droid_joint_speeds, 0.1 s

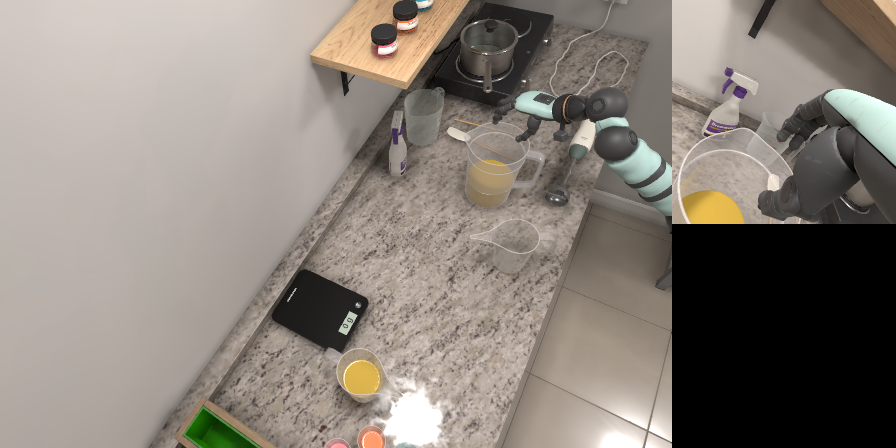R joints -3 18 116 45 -72 -32, 573 -55 262, 34 -3 -94, 91 -25 34, 56, tips 15 13 124, 24 83 125, 5 84 125, -14 84 122, -36 84 110. Torso joints 449. Base. Camera 437 810 1126, 37 -41 -83, -85 -51 -13

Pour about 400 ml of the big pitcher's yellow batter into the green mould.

[-0.30, 0.52, -0.73, 0.98, 0.77, -0.46, 0.39, 0.000, 0.000, 0.000, 0.000, 0.000, 0.000, 0.000, 0.000, 0.000, 0.000, 0.000, 0.000, 0.000, 0.000, 0.000, 0.000, 0.000, 0.000, 0.00]
